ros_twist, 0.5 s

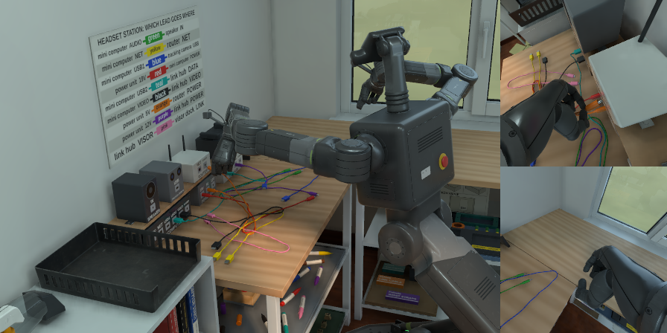R 398 -337 267, 35 21 -91, 52 -86 0, 6, tips 17 32 107, 18 62 108, 7 43 74, -10 40 66, -21 39 60. L 664 139 108, 36 -13 -92, 39 -88 28, 0, tips 16 -38 107, 19 -52 109, 7 -45 63, -10 -43 56, -22 -42 52. Base. Camera -742 1426 907, 64 -66 -38, -73 -68 -6

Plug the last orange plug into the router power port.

right_twist: {linear: {x: 0.000, y: 0.000, z: 0.000}, angular: {x: 0.00, y: 0.00, z: 0.00}}
right_gripper: {position: 0.007}
right_thumb: {thumb_x: 0.000, thumb_y: 0.000, thumb_z: 0.000}
right_index: {index_x: 0.000, index_y: 0.000, index_z: 0.000}
right_middle: {middle_x: 0.000, middle_y: 0.000, middle_z: 0.000}
right_ring: {ring_x: 0.000, ring_y: 0.000, ring_z: 0.000}
right_little: {little_x: 0.000, little_y: 0.000, little_z: 0.000}
left_twist: {linear: {x: 0.011, y: -0.004, z: 0.006}, angular: {x: 0.00, y: 0.00, z: 0.00}}
left_gripper: {position: 0.000}
left_thumb: {thumb_x: 0.000, thumb_y: 0.000, thumb_z: 0.000}
left_index: {index_x: 0.000, index_y: 0.000, index_z: 0.000}
left_middle: {middle_x: 0.000, middle_y: 0.000, middle_z: 0.000}
left_ring: {ring_x: 0.000, ring_y: 0.000, ring_z: 0.000}
left_little: {little_x: 0.000, little_y: 0.000, little_z: 0.000}
cmd_vel: {linear: {x: 0.000, y: 0.000}, angular: {z: 0.000}}
